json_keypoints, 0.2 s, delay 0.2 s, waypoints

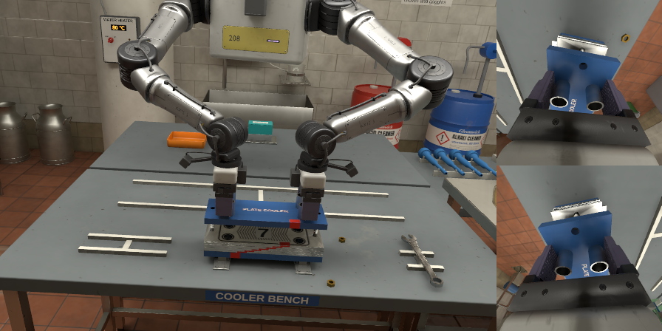R 514 39 147, 0 0 -100, -98 -21 0, 76. L 471 235 147, 0 0 -100, 98 22 0, 76. Base. Camera 1331 266 606, -90 -19 -39, -23 97 5
{"right": {"points": [513.5, 39.2, 267.2, 560.4, 49.1, 147.3, 466.9, 29.0, 147.2]}, "left": {"points": [471.2, 234.7, 267.4, 517.7, 245.2, 147.3, 424.3, 224.4, 147.5]}, "base": [0.0, 0.0, 0.000]}

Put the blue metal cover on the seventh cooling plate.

{"right": {"points": [515.2, 38.8, 245.2, 556.7, 47.8, 125.1, 472.8, 30.3, 125.3]}, "left": {"points": [471.8, 235.3, 244.7, 513.8, 244.6, 124.8, 430.2, 226.1, 124.7]}, "base": [0.0, 0.4, 0.000]}
